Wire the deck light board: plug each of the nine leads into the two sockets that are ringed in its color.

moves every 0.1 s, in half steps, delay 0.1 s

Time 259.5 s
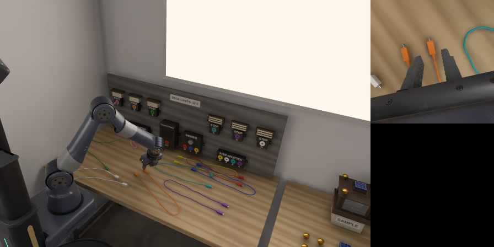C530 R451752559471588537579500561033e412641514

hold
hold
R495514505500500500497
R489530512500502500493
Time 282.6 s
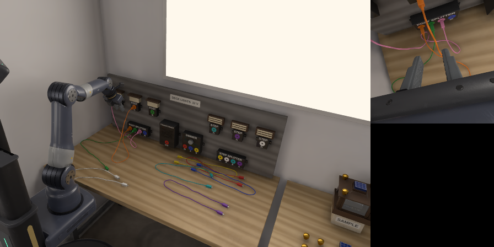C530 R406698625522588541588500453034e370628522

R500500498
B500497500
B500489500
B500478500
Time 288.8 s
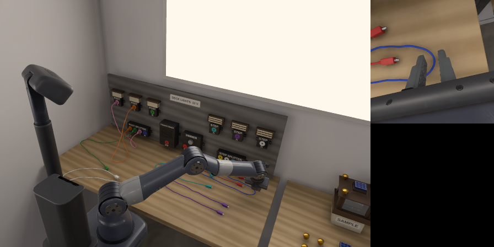C530 R600760526520588542590500457022e511681479

R499526504
R498514500
hold
hold
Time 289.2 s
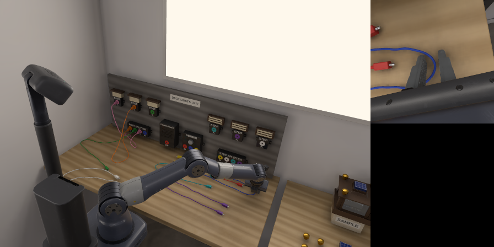C530 R600763526520588542591500458022e512684480

R498500500500500500478
hold
hold
hold
hold
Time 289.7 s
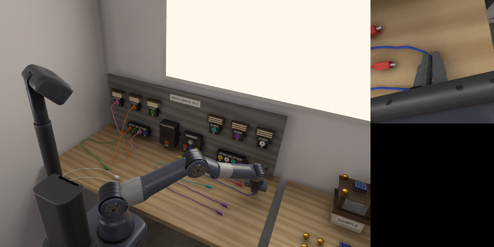C530 R599763527519589542591500458003e512684480

hold
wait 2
R494474501
R487446503
R478418507500502498500
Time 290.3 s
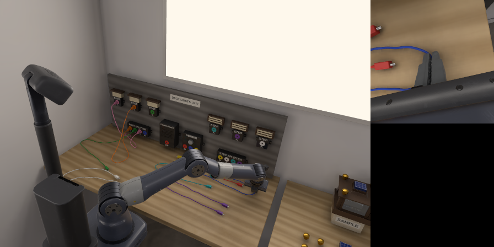C530 R599760527520588542591500458002e510680480

R472404508
R465394511500502500500
R462396514502502500500
R457398519502502500500
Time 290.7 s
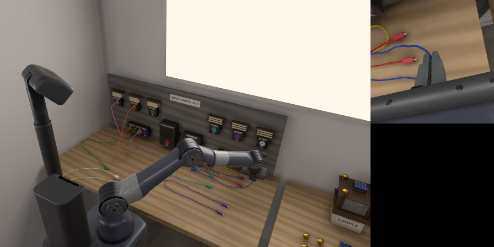C530 R593739529521588542590500456002e501664480

R453404520502502500500
R448406521502502500500
R446406523502502498500
R450412524502502498500
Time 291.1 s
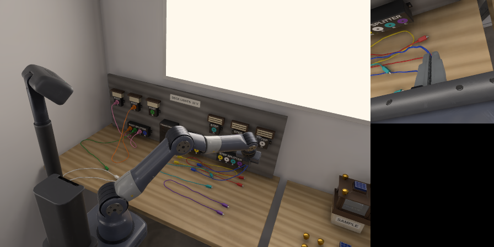C530 R582719534522587543589500454002e490651479

R454420521502502500500
R464436517502502500500
R473456510
R484478507
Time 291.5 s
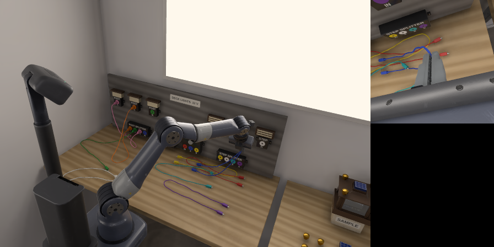C530 R574703538523587544588500453002e482644479

hold
hold
hold
hold
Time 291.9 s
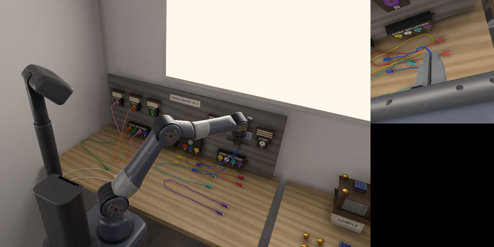C530 R572702538523587544588500453002e482644479

hold
R501500496
hold
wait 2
R478484505500500498500
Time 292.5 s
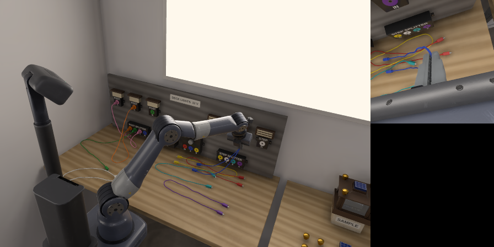C530 R573702538523587544588500453002e482644479

R457468511502502498500
R437454517503504497500
R428448521504502499500
R421444523504502499500
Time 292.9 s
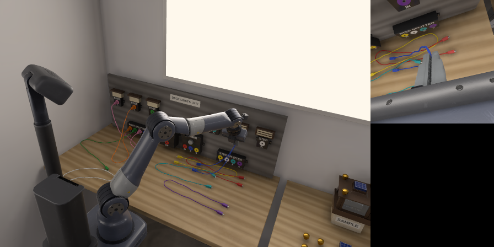C530 R563695541526586545587500451002e471636477

R421444525504502499500
R421446532505502497500
R424448538
R428452548504500499500
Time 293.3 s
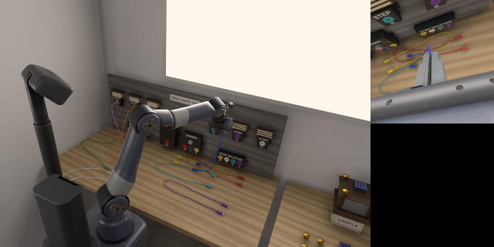C530 R546683548528584547587500450002e457630475

R431454554504500499500
R436450558505500497500
R440444556507500497500
R453436547507500497500
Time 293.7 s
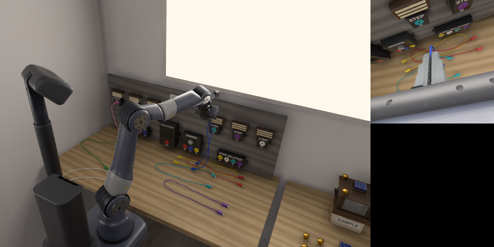C530 R531673560529582550586500450002e450628475

R467430538507500497500
R480440526
R491456514502498498500
R497474505
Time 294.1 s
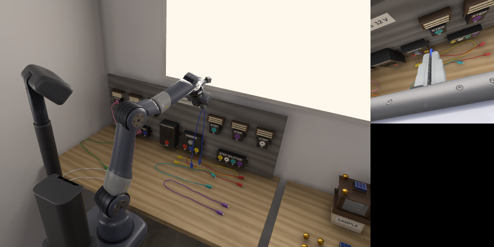C530 R525659567531580552586500450002e449628477

hold
hold
hold
hold
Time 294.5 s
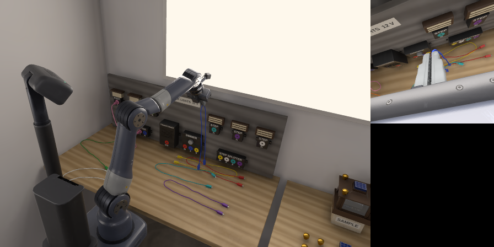C530 R525657568531579553587500450002e449628478

hold
hold
hold
hold
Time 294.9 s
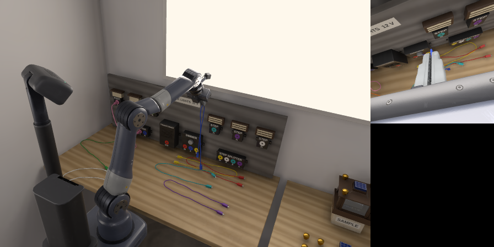C530 R525657568531579553587500450002e449628477

hold
hold
hold
hold
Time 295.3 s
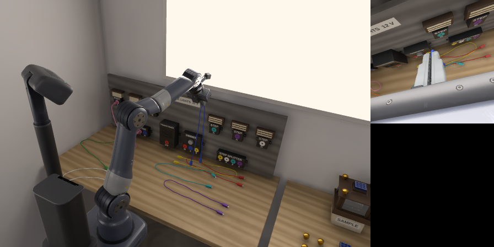C530 R525657568531579553587500450002e449628477

hold
hold
hold
hold
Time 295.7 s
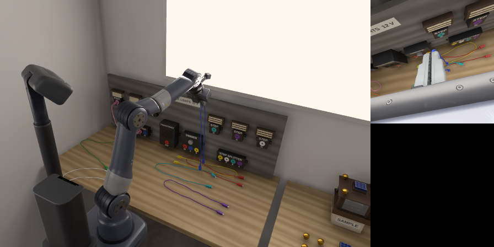C530 R525657568531579553587500450002e449628477

hold
hold
R494498499
R471500494
